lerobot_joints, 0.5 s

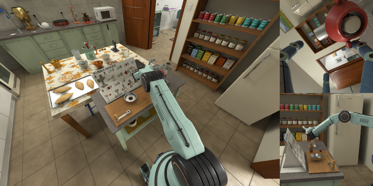R joints 9 65 56 -101 73 10, 676 -357 219, 18 -98 -1, 85 17 -50, 123, tips 0 -68 147, 62 37 146, -59 34 147. Torso joints 282. Base. Camera 42 173 731, 59 -31 -75, -47 -88 0
{"j1.pos": 9.5, "j2.pos": 64.9, "j3.pos": 56.2, "j4.pos": -101.2, "j5.pos": 73.3, "j6.pos": 10.3, "grip.pos": 87, "thumb_x.pos": 0.0, "thumb_y.pos": -68.3, "thumb_z.pos": 146.7, "index_x.pos": 61.6, "index_y.pos": 37.0, "index_z.pos": 145.9, "middle_x.pos": -59.4, "middle_y.pos": 34.1, "middle_z.pos": 146.6, "t1.pos": 282.5, "forward.pos": 0.0, "left.pos": 0.0, "turn_left.pos": 0.0}

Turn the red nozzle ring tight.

{"j1.pos": 9.3, "j2.pos": 64.3, "j3.pos": 56.8, "j4.pos": -101.5, "j5.pos": 73.7, "j6.pos": 10.3, "grip.pos": 84, "thumb_x.pos": 0.0, "thumb_y.pos": -68.3, "thumb_z.pos": 146.8, "index_x.pos": 56.0, "index_y.pos": 33.7, "index_z.pos": 147.3, "middle_x.pos": -58.9, "middle_y.pos": 34.7, "middle_z.pos": 146.5, "t1.pos": 282.5, "forward.pos": 0.0, "left.pos": 0.0, "turn_left.pos": 0.0}
